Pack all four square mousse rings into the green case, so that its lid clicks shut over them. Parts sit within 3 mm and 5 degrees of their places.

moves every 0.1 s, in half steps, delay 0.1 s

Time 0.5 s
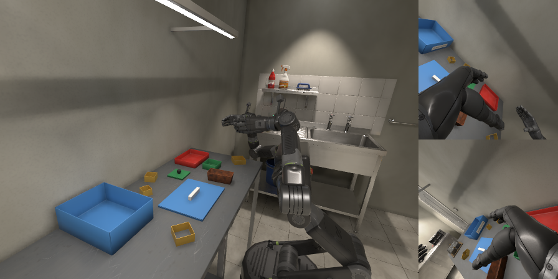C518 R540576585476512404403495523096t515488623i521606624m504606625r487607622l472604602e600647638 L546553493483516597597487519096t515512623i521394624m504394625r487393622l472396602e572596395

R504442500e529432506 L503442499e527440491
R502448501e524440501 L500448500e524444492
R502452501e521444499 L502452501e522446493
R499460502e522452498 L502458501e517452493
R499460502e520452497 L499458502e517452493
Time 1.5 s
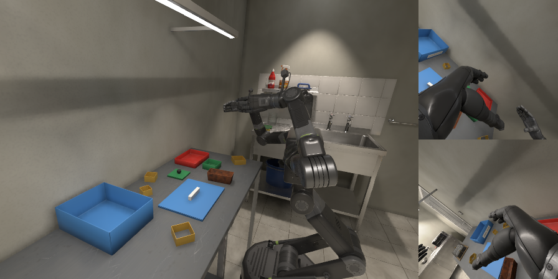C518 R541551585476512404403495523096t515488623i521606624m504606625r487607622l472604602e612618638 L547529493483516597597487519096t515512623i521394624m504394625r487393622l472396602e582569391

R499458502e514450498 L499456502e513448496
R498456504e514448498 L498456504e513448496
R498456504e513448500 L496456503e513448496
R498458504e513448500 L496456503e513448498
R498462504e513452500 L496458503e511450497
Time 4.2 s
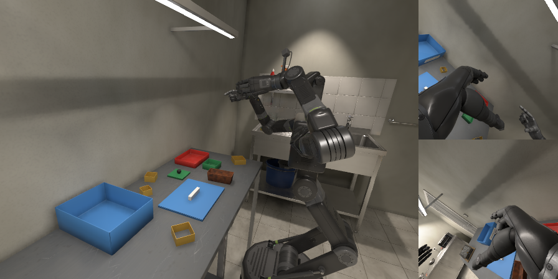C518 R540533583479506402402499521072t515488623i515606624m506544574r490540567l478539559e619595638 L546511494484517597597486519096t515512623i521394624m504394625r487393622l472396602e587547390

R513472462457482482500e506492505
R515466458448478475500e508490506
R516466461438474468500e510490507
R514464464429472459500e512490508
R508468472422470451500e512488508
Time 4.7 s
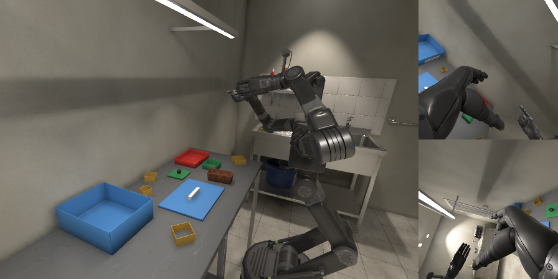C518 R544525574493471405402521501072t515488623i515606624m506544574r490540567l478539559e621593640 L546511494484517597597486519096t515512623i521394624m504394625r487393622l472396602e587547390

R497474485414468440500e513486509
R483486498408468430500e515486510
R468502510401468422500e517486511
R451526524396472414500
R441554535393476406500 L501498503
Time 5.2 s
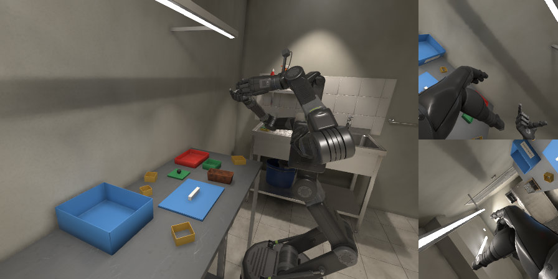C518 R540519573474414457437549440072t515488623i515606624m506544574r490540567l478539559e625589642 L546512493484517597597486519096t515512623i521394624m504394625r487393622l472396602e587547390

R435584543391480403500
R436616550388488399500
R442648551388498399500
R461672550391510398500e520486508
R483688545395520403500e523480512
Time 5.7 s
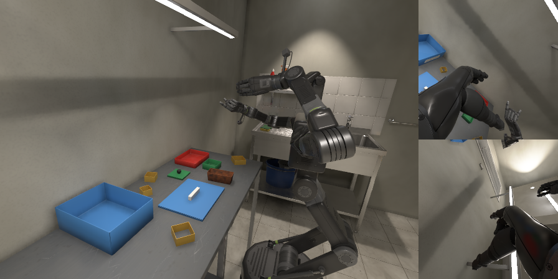C518 R523544585415451519473509404072t515488623i515606624m506544574r490540567l478539559e630587644 L546511494484517597597486519096t515512623i521394624m504394625r487393622l472396602e587547390

R508696545402530406500e522480509
R533696540411538411500e522484509
R557682534421544418500e522486509
R576668528431548424500e518490505
R586646522445548433500e516490504
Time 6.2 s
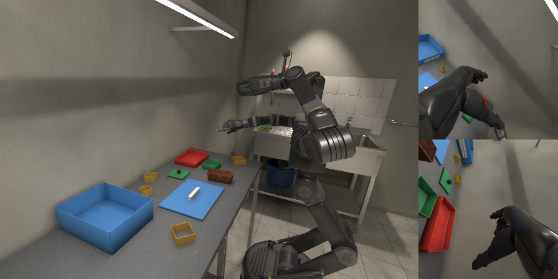C518 R530602597432560543431468435072t515488623i515606624m506544574r490540567l478539559e636583647 L546512494484517597597486519096t515512623i521394624m504394625r487393622l472396602e587547390

R589622519457548439500e513490505
R585598515466544449500e510492503
R578578511473538457500e510492503
R562556507483530467500e505496503
R545536505490522477500e502498501
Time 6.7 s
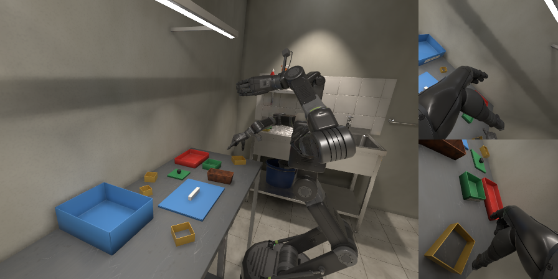C518 R554631601484593533404492475072t515488623i515606624m506544574r490540567l478539559e640581648 L546511494484517597597486519096t515512623i521394624m504394625r487393622l472396602e587547390

R526520502494512486500e500498500
hold
hold
R499500502500500500500
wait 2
R498524499t500501500i500499500
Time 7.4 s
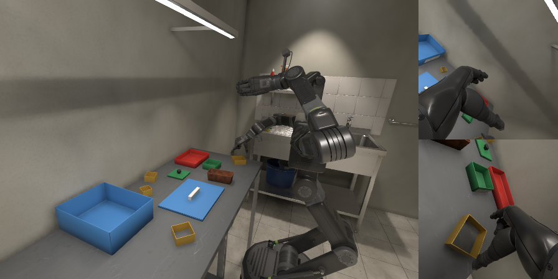C518 R559635601495595530401500483072t515488623i515606624m506544574r490540567l478539559e640581648 L546511494484517597597486519096t515512623i521394624m504394625r487393622l472396602e587547390

R498546499t500506502i500494502m500500499r500501498
R500556500500498500500t500502500i500499500m501500500r500501500
R500546500500498500500t500505501i500495501
R500530500t500509500i500491500
Rt500504501i500496501m499500500
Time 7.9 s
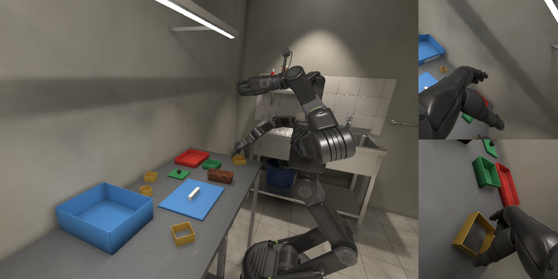C518 R559645601495595530402500482064t515492624i515599626m507544574r490540566l478539559e640586647 L546511494484517597597486519096t515512623i521394624m504394625r487393622l472396602e587547390

Rt500507501i500498500m499500498r500500498l501500499
Rt500511502i500492502m500500497r500500497l501500497
Rt500513502i500489502m500500497r500500497
R499500502t500513501i500487502m500500497r500500497l501500497
Rm500500497r500500497
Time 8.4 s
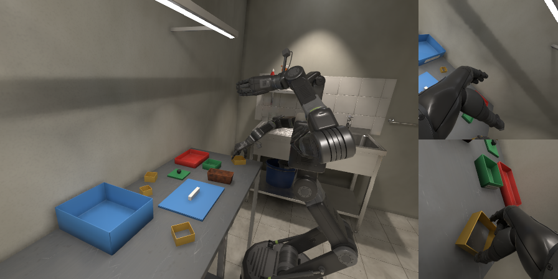C518 R559647601494595530402500482055t515499625i515596627m506544572r490540564l479539557e640586647 L546511494484517597597486519096t515512623i521394624m504394625r487393622l472396602e587547390

Rm500500497r500500497l500501498
Rm500500497r500500497l500500498
Rm500500497l500500498
Rm500500497r500501497l500501498
hold
Rm500501498l500501499
Rm500501498r499501499l500501499
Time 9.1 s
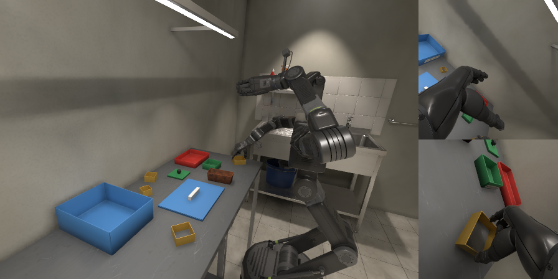C518 R559647601494595530402500482055t515499625i515595627m506544565r490541558l479540552e640586647 L546511494484517597597486519096t515512623i521394624m504394625r487393622l472396602e587547390

hold
R497492501
R494476499500498500500r500501499
R481460493500490500500
R466452483498478499500
R449450473500468500500e462468499
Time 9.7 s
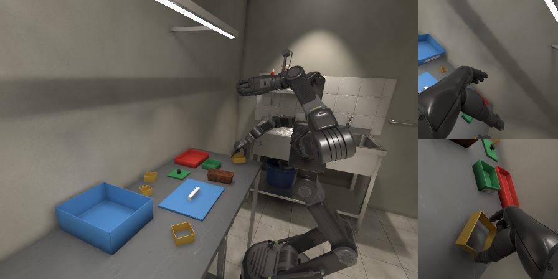C518 R557641600493595530403500477055t515499625i515595627m506545563r490542556l478542551e639585647 L546511494484517597597486519096t515512623i521394624m504394625r487393622l472396602e587547390

R439456466500464500500
R433466463500464500500
R430474461500462500500
R428482460500462500500
R427486462499464502500
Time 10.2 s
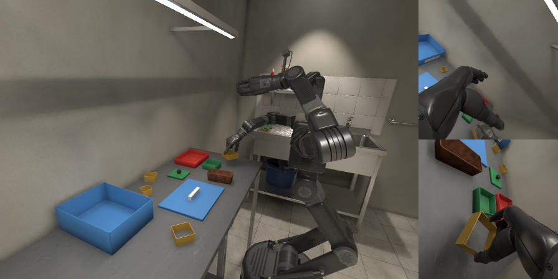C518 R542633591485595527413501450055t515499625i515595627m506545563r490543556l478542551e626579645 L546511494484517597597486519096t515512623i521394624m504394625r487393622l472396602e588547390

R427490462499464502500
R428494460499462502500
R430500461500462500500
R433504465500464500500
R440506469499470502500
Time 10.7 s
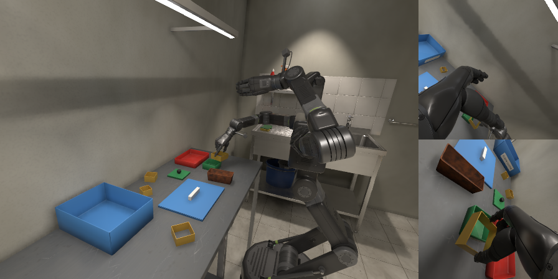C518 R523631580477595520434501424055t515499625i515595627m506545563r490543556l478542551e610578637 L546511494484517597597486519096t515512623i521394624m504394625r487393622l472396602e588547390

R453508473499474502500e457508466
R464508482499480502500
R477504488500486500500
R488504494500492500500
R496500500
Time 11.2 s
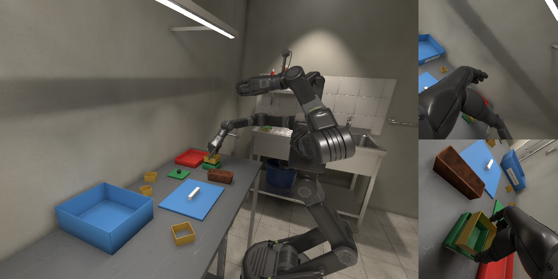C518 R510633573474595514452500412055t515499625i515595627m506545563r490543556l478542551e599580629 L545512493484517597597486519096t515512623i521394624m504394625r487393622l472396602e588547390

hold
hold
hold
hold
hold
R502496501
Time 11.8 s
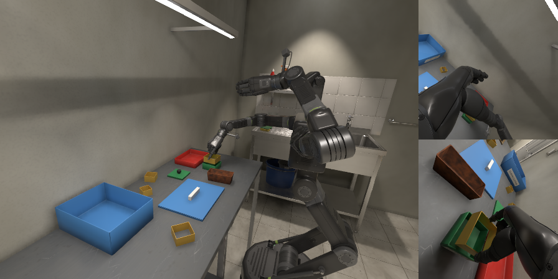C518 R510634573473595514453500412055t515499625i515595627m506545563r490543556l478542551e598580628 L545512493484517597597486519096t515512623i521394624m504394625r487393622l472396602e588547390

hold
hold
hold
R505508503501500503500
R505518503501498503500
R505526503499498502500
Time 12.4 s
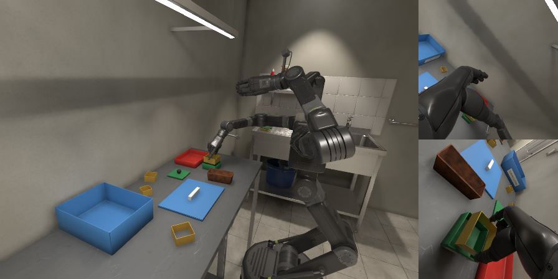C518 R510634573473595515453500412055t515499625i515595627m506545563r490543556l478542551e599580628 L545512493484517597597486519096t515512623i521394624m504394625r487393622l472396602e588547390

R504526502
R502526501
R501522503t499509501i501491502
R501514503t500503500i500497500
Rt500499500i499500500
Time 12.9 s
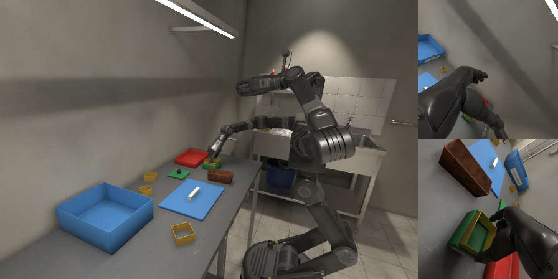C518 R511641573472595514454499411056t515499625i515595627m506545563r490543556l478542551e599584628 L545512494484517597597486519096t515512623i521394624m504394625r487393622l472396602e588547390

Ri499500500
hold
R502494501t500497500i500501500m500499504r500498502l500499502
R502492501t500496499i500502499m500500506r500499504l500499503
R502484501i500503499m500500506r500499503l501497504
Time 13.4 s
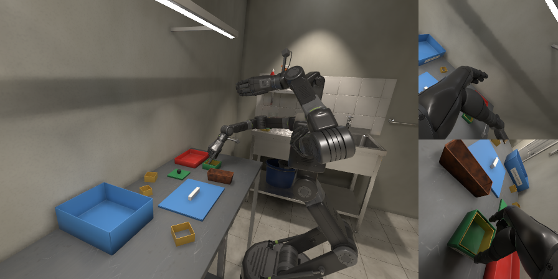C518 R511641573472595514454499411058t515496625i514596626m506544565r490541558l478541552e599585628 L545512493484517597597486519096t515512623i521394624m504394625r487393622l472396602e588547390

R501480503t500498500m500500506r500499506l501499505
R501484503i500505499m500499505
Rr500500504l500500503
Rm500500502r500500502
Rr500500502l500500502
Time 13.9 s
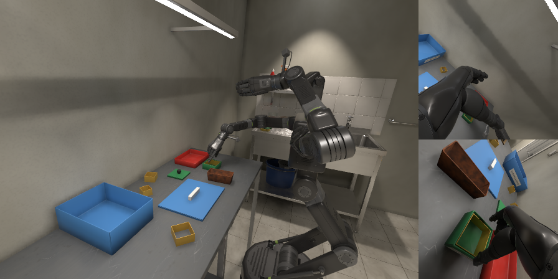C518 R511638573472595514454499411062t515494625i514599626m506543574r490540565l479539558e599583628 L546512493484517597597486519096t515512623i521394624m504394625r487393622l472396602e588547390

Rr500500501
R501486503
R502464501t500499500e498476504
R500440500e496466503
R502422501e496460503
R501414503e500456504
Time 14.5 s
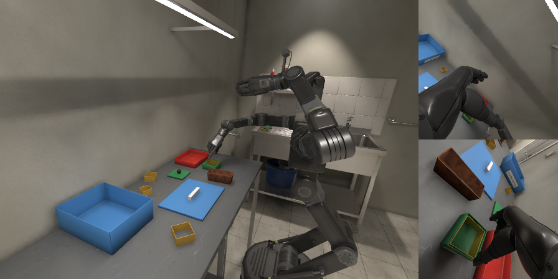C518 R511630573472595514454499411063t515493625i514599626m506544574r490540566l478539560e599579629 L545511494484517597597486519096t515512623i521394624m504394625r487393622l472396602e588547390

R501414503
R502422501
R502434501
R502458501
R501480503
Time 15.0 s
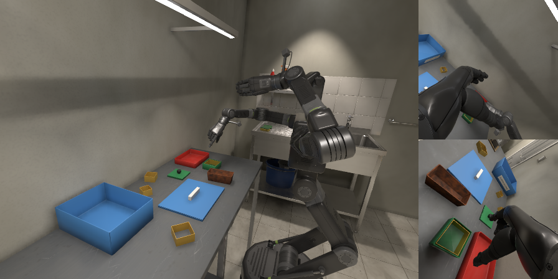C518 R511611573472595514454499411064t515493625i514599626m506544574r490540566l478539560e599570629 L546511493484517597597486519096t515512623i521394624m504394625r487393622l472396602e588547390

hold
hold
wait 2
B500501502
B501505510
B502512521
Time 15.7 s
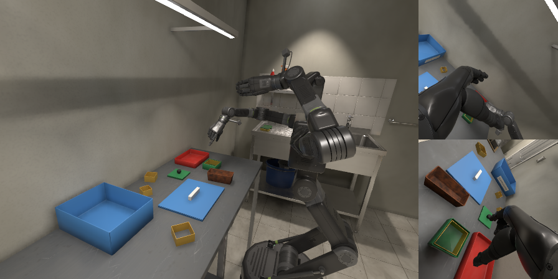C518 R510609573472595514454499411064t515493625i514599626m506544574r490540566l478539560e599569629 L546511493483517597597486519096t515512623i521394624m504394625r487393622l472396602e588547389

B503518532
R497498494 B504523541
B504528550
B505533558
B505536565
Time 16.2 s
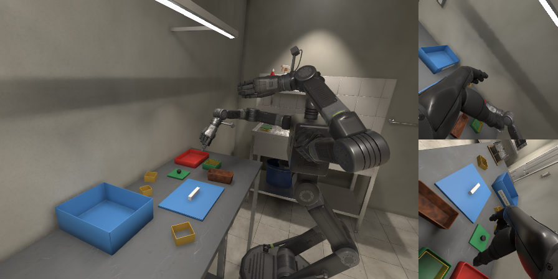C518 R497609543470595509468499405064t515493625i514599626m506544574r490540566l478539560e579569615 L543512470469517593593486534096t515512623i521394624m504394625r487393622l472396602e599547376

B505539571
B505541574
B505543577
B505544578
B505544578
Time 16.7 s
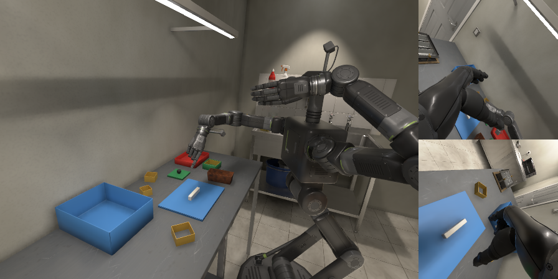C518 R484609491469595502492499400064t515493625i514599626m506544574r490540566l478539560e544569577 L547512431447517583582486556096t515512623i521394624m504394625r487393622l472396602e628547352

B505541574
B505540572
B505537566
B505533559
B504529552
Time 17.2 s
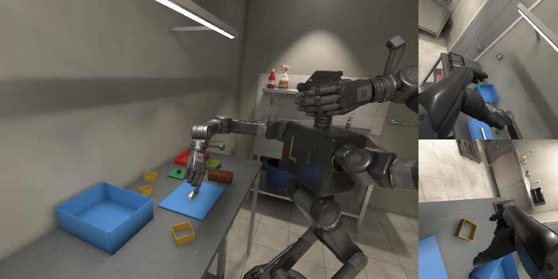C518 R487609429469595493521500402063t515493625i514599626m506544574r490540566l478539560e520569529 L564512390426517565563486576096t515512623i521394624m504394625r487393622l472396602e663546337

B503524544
B503519534
B502513525
B501507513
hold
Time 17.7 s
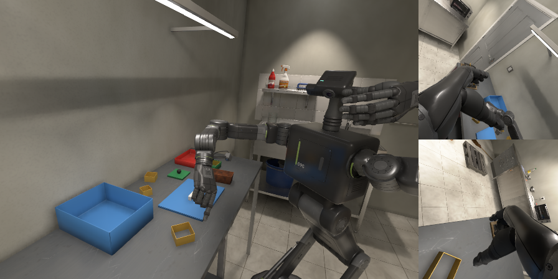C518 R496609397471595489535500406063t515493625i514599626m506544574r490540566l478539560e512569501 L578512370417517553551486585096t515512623i521394624m504394625r487393622l472396602e684546333

hold
hold
hold
hold
hold
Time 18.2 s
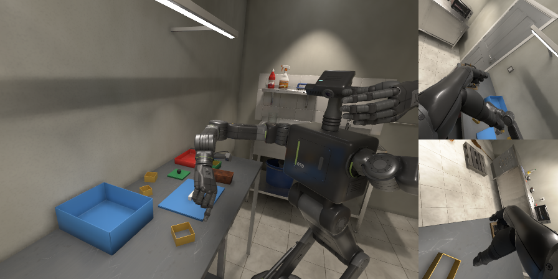C518 R496609397471595488536499407064t515493625i514599626m506544574r490540566l478539560e512569499 L579512370416517552550486585096t515512623i521394624m504394625r487393622l472396602e685547333

hold
hold
hold
hold
R487516516t500501500
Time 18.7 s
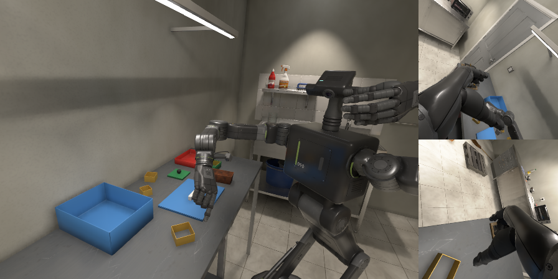C518 R496609396471595488536499407064t515493625i514599626m506544574r490540566l478539560e512569499 L579511370416517552550486585096t515512623i521394624m504394625r487393622l472396602e685547333

R474536529500498500500t500504500i500498500
R460554542500496500500
R455560549500496500500
R455566551500496500500i500502499
R458566546500496500500
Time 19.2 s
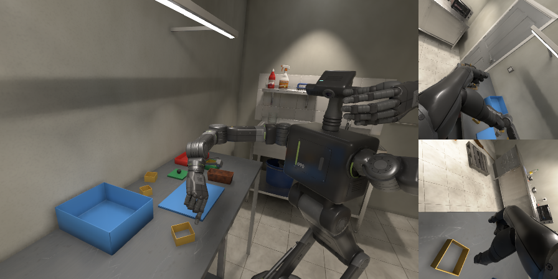C518 R488621405471595488538500408056t515497625i515593627m506544574r490540566l478539560e513575505 L579511370416517552550486585096t515512623i521394624m504394625r487393622l472396602e685547333

R464564540500496500500t500501500i500507498e504528518
R468558535500496500500t500506501i500502500m500500499r500500499l501500499e504524513
R478542525t500499500i500504498m500499500r499500500l501500500
R486528518m500500501r500500501
R493514510t500499500i500504499m500500501r500500501
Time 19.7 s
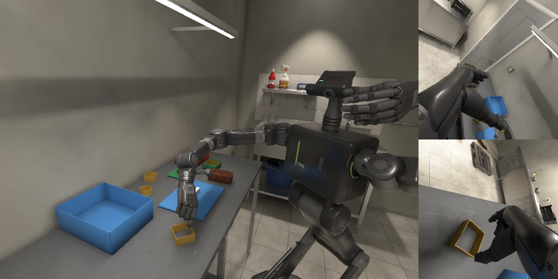C518 R480635413472595487541499409055t515499625i515595626m506543574r490540566l479539560e514583510 L579511370416517552550486585096t515512623i521394624m504394625r487393622l472396602e685547333

R498504504t500506500i500497501m500500499r500500499l500500499
Rt500499500i500499500m500500499r500500499l500500499
Rl500499500
Rr500500501l500500501
R499510502
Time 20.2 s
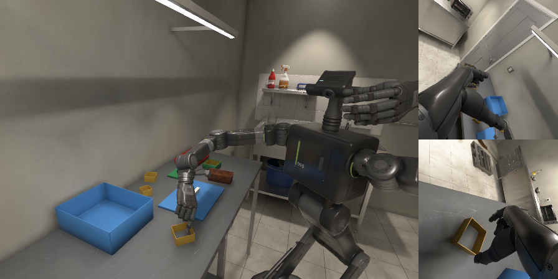C518 R480637414472595487541500409058t514497625i515596626m506543574r490540566l479539559e514584510 L579511370416517552550486585096t515512623i521394624m504394625r487393622l472396602e685547333

R499532502
R500546500502498501500t500504500i500495500
R498544499t500510500i500489500
R500532500t500510500i500489500
R499516502t500508500i500496500
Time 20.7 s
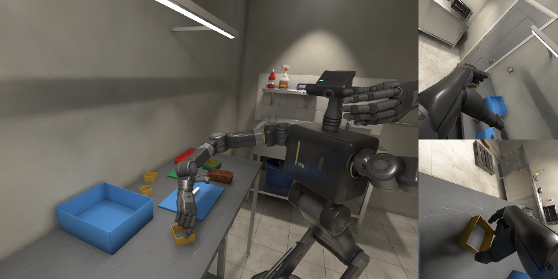C518 R479645414471595487542501409048t515503625i515589626m506543574r490540566l479539560e515588509 L579512370416517552550486585096t515512623i521394624m504394625r487393622l472396602e685547333

Rt501500500
Rt502505500i501492500m500500499r500500498l500500498
Rt501511500i501486500m500500497r500500497l501500497
Rt500514500i501485500m500500497r500500497
Rt500516500i501484500m500500497r500500497l501501497
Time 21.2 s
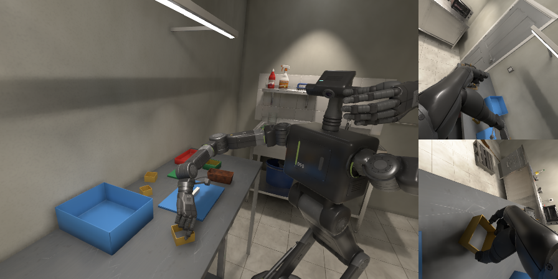C518 R479647414471595487542500409046t515504625i515587625m506543572r490540564l479539558e515589508 L579511370416517552550486585096t515512623i521394624m504394625r487393622l472396602e685547333

R499496502m500500497r500500497
R501480507500502500500i501485499m500500497r500500497l500500498
R504462518m500500497r500500497l500500498
R507448542500506500500
R512446565500512500500m500500497r500501497l500501498e508464572
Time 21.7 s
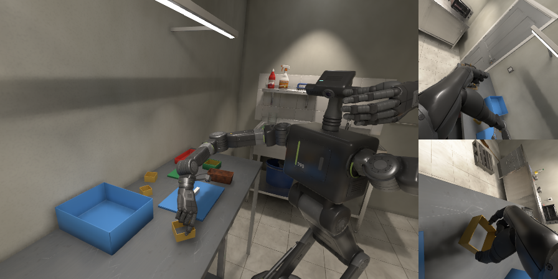C518 R480643415471595488541500409046t515504625i515586625m506543567r490540560l479540555e515588511 L579512369416517552550486585096t515512623i521394624m504394625r487393622l472396602e685547333

R515452580500516500500e515464584
R517460585500514500500e523472586
R517468590500514500500m500501498r500501499l500501498e531478588
R516472587501514498500e535482584
R517476588501514498500e541484582
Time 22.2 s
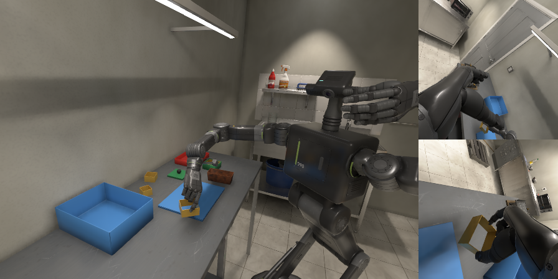C518 R484631437469595491528500404047t515504625i515586625m506544564r490541557l478541552e520580531 L579511370416517552550486585096t515512623i521394624m504394625r487393622l472396602e685547332

R517480588501514498500m500501499r499501499e544482577
R517480590500514500500
R517484590500514500500
R516484591500514500500
R517486590501514498500
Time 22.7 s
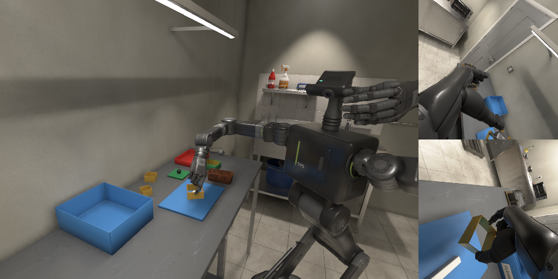C518 R488627458468595495517500402047t515504625i515586625m506545562r490542556l478542551e532576552 L579511370416517552550486585096t515512623i521394624m504394625r487393622l472396602e685547333

R517488590501514498500
R517490590501514498500
R517492590501514498500
R516490591500516500500
R517492590500516500500
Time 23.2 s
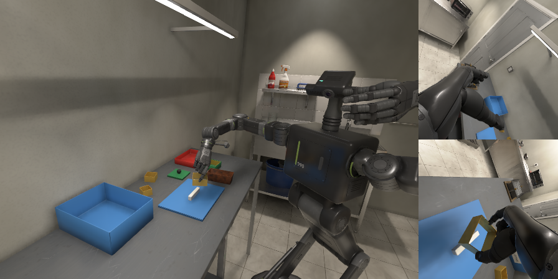C518 R493624482469595499505500400047t515504625i515586625m506545562r490542556l478542551e550572568 L579511370416517552550486585096t515512623i521394624m504394625r487393622l472396602e685547333

R515494589501514498500
R515496589501514498500
R515496589500514500500
R515496589502514501500e576494523
R517498590502514501500e574498518
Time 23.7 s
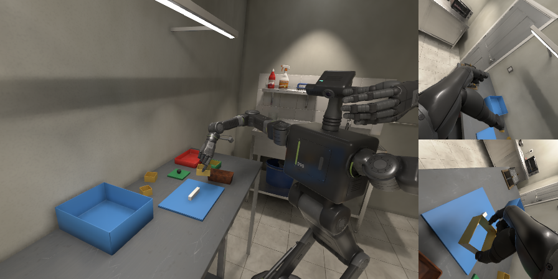C518 R497622506469595503491500400047t515504625i515586625m506545562r490542556l478542551e570568577 L579511370416517552550486585096t515512623i521394624m504394625r487393622l472396602e685547333

R517498590500514500500e574494514
R517502590501514498500
R515502589501514498500
R513500588500514500500
R515506589501514498500
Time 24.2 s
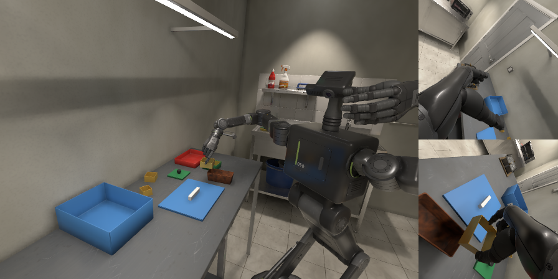C518 R502623532469595507477500403047t515504625i515586625m506545562r490542556l478542551e588566581 L579511370416517552550486585096t515512623i521394624m504394625r487393622l472396602e685547333

R517508590501516498500
R517510590503516499500
R515510589502514501500
R516514587500514500500
R515520584500514500500
